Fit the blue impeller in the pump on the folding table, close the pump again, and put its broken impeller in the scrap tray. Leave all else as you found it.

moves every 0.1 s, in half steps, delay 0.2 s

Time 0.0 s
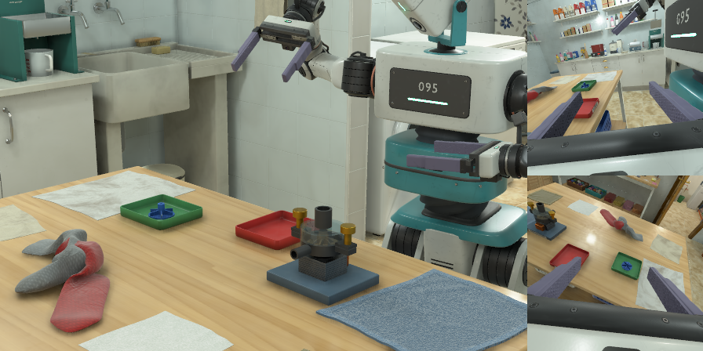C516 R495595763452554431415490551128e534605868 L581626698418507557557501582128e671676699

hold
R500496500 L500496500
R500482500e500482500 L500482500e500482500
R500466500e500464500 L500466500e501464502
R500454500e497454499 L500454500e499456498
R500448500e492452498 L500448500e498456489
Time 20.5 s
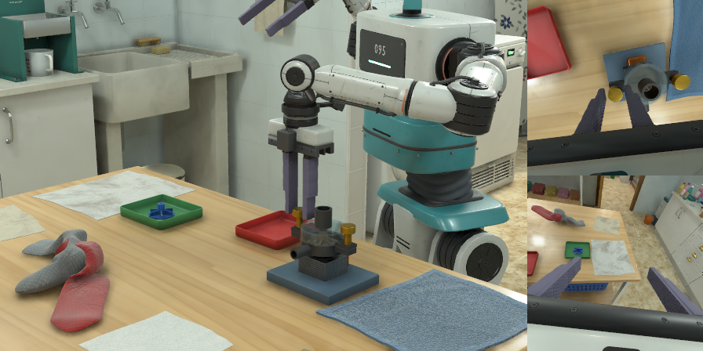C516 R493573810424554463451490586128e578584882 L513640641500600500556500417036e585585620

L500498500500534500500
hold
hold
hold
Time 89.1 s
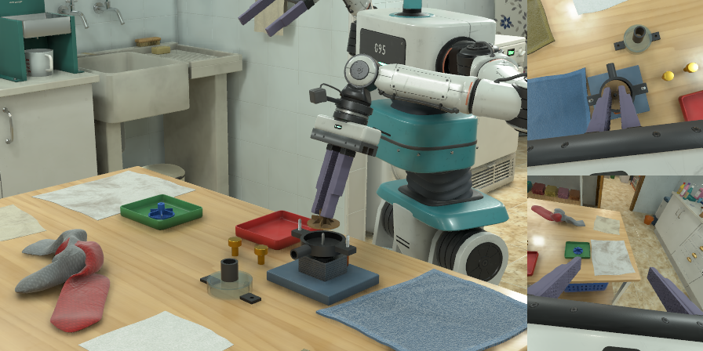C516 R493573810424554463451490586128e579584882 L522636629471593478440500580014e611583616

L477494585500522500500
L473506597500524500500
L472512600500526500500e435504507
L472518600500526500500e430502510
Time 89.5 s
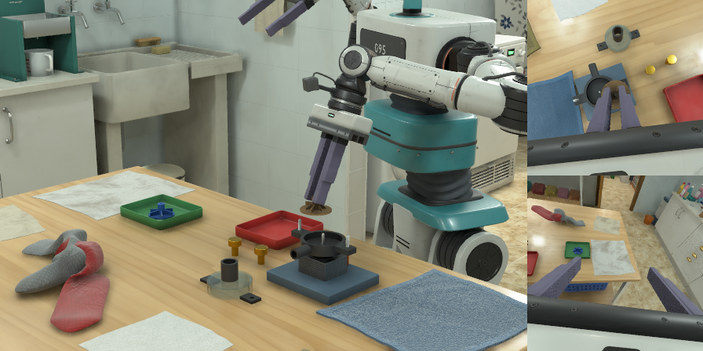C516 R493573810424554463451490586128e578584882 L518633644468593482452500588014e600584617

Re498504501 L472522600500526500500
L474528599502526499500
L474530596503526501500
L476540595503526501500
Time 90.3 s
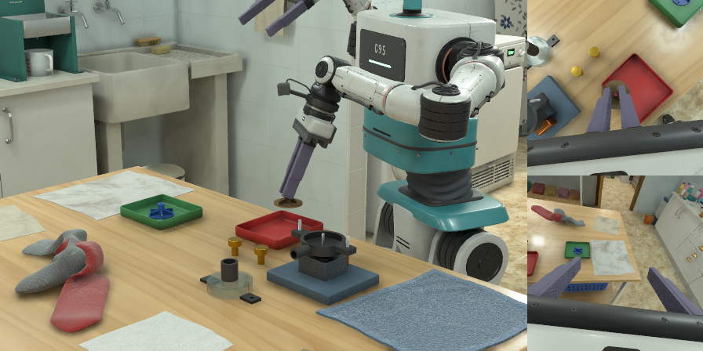C516 R493573810424554463451490586128e578584882 L507645684464593495487500599014e573589625

L493554526501514502500
L499546510
L501538502
L500532500
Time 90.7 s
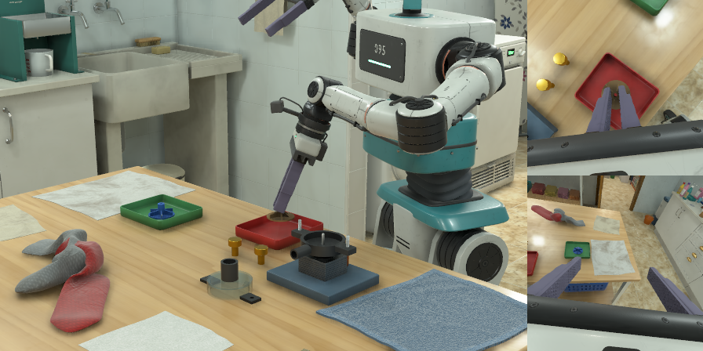C516 R493573810424554463451490586128e578584882 L505658695463593500501500600014e567598630

L499526498
L500516500500502500500
hold
hold
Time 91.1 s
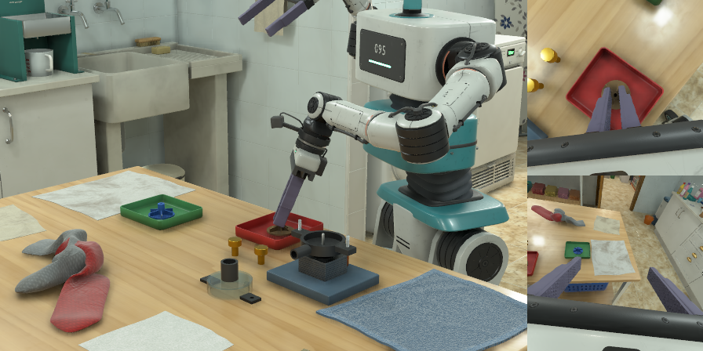C516 R493573810424554463451490586128e578584882 L504664695463593500501500600014e567600630

hold
L500500500
hold
hold
hold
L500500500500500500521
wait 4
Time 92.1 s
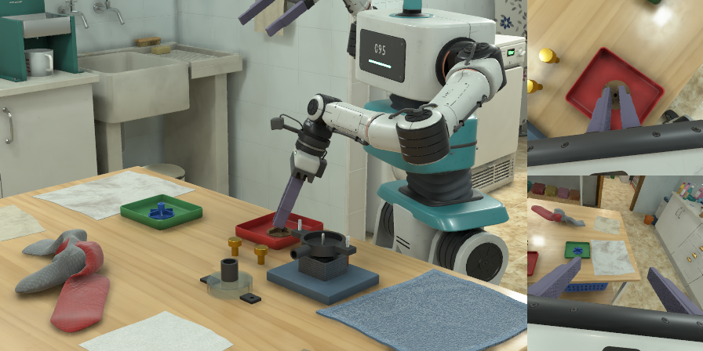C516 R493573810424554463451490586128e578584882 L504665695463593501502500600023e568600630

hold
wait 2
L500482500
L498466501500500500503
L481460508
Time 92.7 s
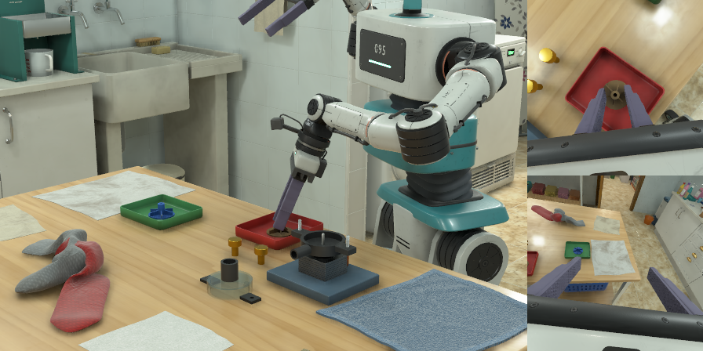C516 R493573810424554463451490586128e578584882 L504664695463593501502500600035e568600630

L459464517501500502506
L433472529499500503500
L417480538501500504507
L408486541501502504500
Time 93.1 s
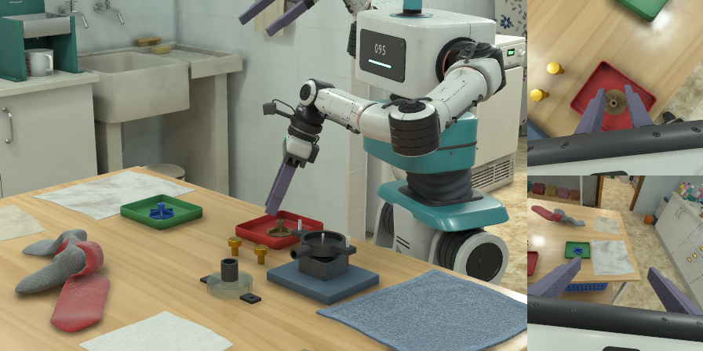C516 R493573810424554463451490586128e578584882 L498656698462593501502500600041e564597632

L405490541501502504504
L404492544501502504500
L404494544499500506500
L403496542500500507500
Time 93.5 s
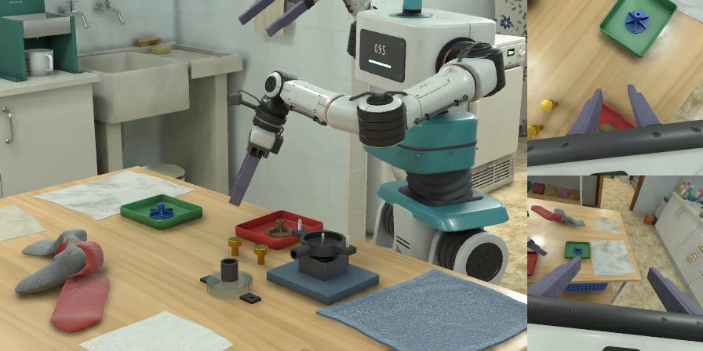C516 R493573810424554463451490586128e578584882 L479654707461592502503500600048e551596644

L403498542500502507500
L403498542500502507500
L405498541500502507503
L416498536
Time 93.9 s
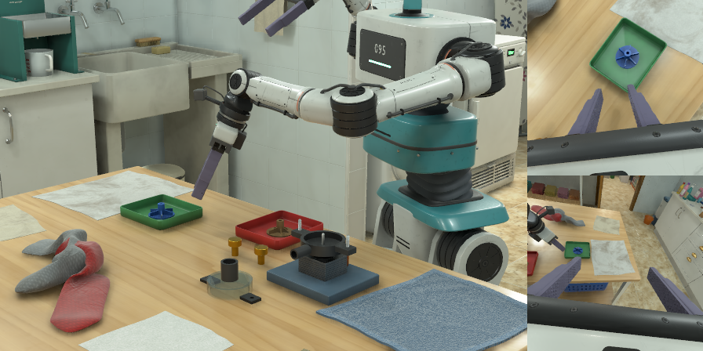C516 R493573810424554463451490586128e578584882 L458653717458591502504500600048e540595659

L429498530501500504500
L448498522501500504500
L464498514
L482498505
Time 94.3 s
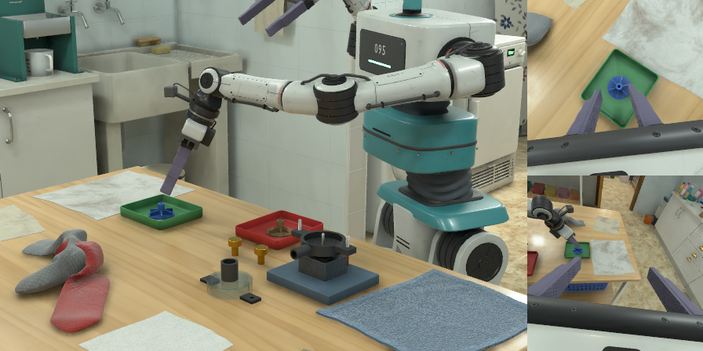C516 R493573810424554463451490586128e578584882 L441653724456590502504500600051e533593678

L494498502499500503500
hold
hold
L499502498
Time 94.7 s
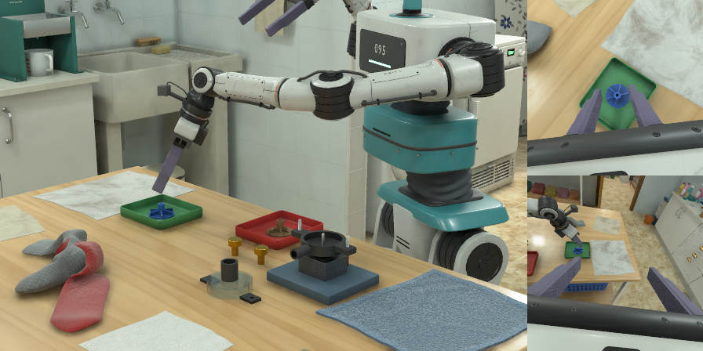C516 R493573810424554463451490586128e578584882 L438652726455589502505500600051e532592684

hold
hold
hold
L499518503500500500479
L499538503
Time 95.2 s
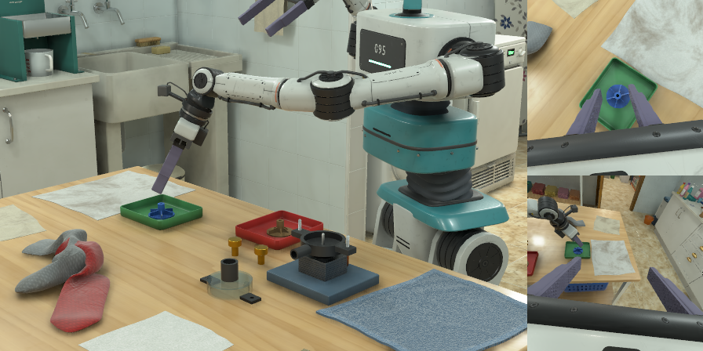C516 R493573810424554463451490586128e578584882 L438652726455589502505500600051e532592684

L499546503
L498542501
L500534500
L500526500
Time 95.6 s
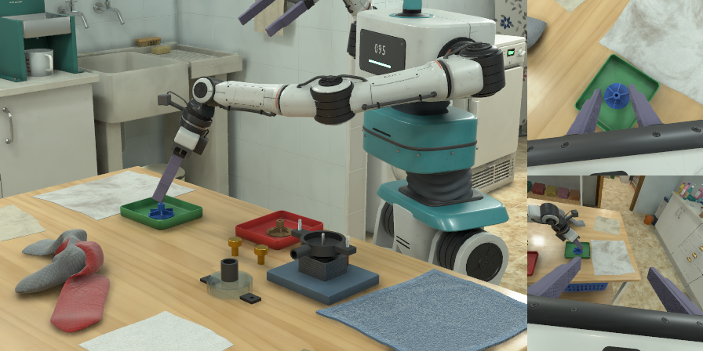C516 R493573810424554463451490586128e578584882 L438659726455589502505500600051e532595685

L502516499
hold
hold
L500498500500500500470
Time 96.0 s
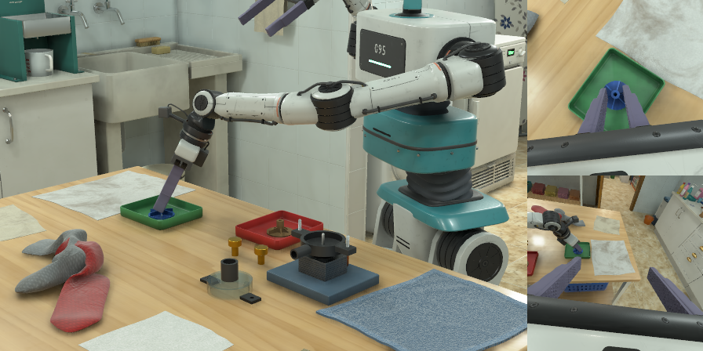C516 R493573810424554463451490586128e578584882 L438665726455589502505500600030e533598686

hold
hold
hold
hold
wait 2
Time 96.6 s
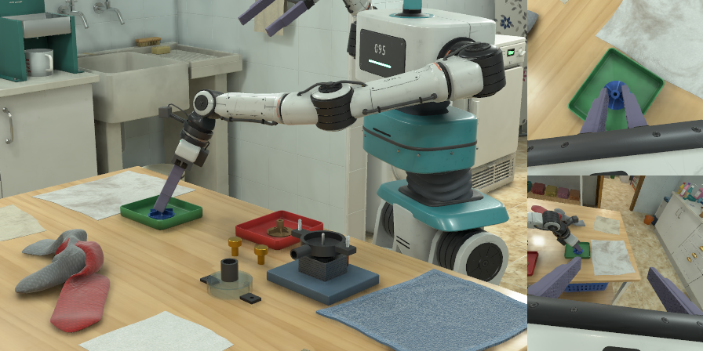C516 R493573810424554463451490586128e578584882 L438665726455589502505500600015e533598686

hold
L500480500
L500460500
L499448498
L502446496500498500500
